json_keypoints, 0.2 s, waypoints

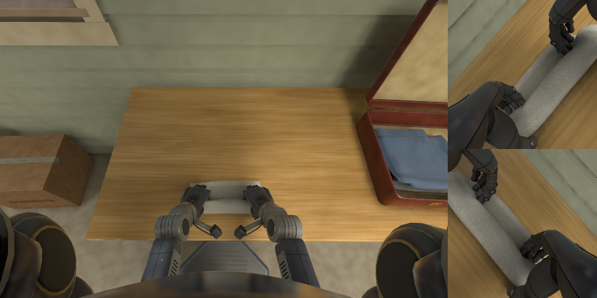R 291 -92 821, 2 0 -100, 95 32 2, 55, tips 15 12 125, 21 81 125, 4 82 125, -12 81 122, -28 83 109. L 290 81 821, 2 0 -100, -96 28 -2, 55, tips 15 -12 125, 21 -81 126, 4 -82 125, -13 -81 122, -27 -80 110. Base. Head 1 60. Camera 97 1 1561, 50 1 -87, 2 -100 0
{"right": {"points": [288.8, -92.3, 940.8, 255.7, -104.6, 820.2, 326.5, -80.3, 821.5], "thumb": [15.2, 11.7, 124.7], "index": [21.2, 81.1, 125.4], "middle": [4.2, 81.9, 125.4], "ring": [-12.5, 81.5, 121.8], "little": [-27.8, 82.6, 109.3]}, "left": {"points": [287.0, 80.9, 940.7, 253.9, 91.8, 819.9, 325.7, 70.6, 821.6], "thumb": [15.3, -11.9, 124.7], "index": [21.2, -81.5, 125.6], "middle": [3.8, -82.0, 125.5], "ring": [-12.6, -81.2, 121.7], "little": [-27.2, -79.8, 109.6]}, "base": [0.0, 0.0, 0.000], "head": [0.018, 1.048]}

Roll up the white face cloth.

{"right": {"points": [286.2, -92.5, 940.6, 259.2, -102.7, 820.0, 317.9, -82.6, 821.1], "thumb": [15.2, 19.4, 124.7], "index": [21.2, 74.5, 125.4], "middle": [4.2, 75.2, 125.4], "ring": [-12.5, 74.4, 121.8], "little": [-27.8, 77.4, 109.3]}, "left": {"points": [284.2, 80.8, 940.5, 255.6, 90.3, 819.8, 318.4, 71.8, 821.3], "thumb": [15.3, -17.1, 124.7], "index": [21.2, -74.8, 125.7], "middle": [3.8, -75.2, 125.5], "ring": [-12.6, -76.2, 121.7], "little": [-27.7, -76.8, 109.1]}, "head": [0.020, 1.046]}
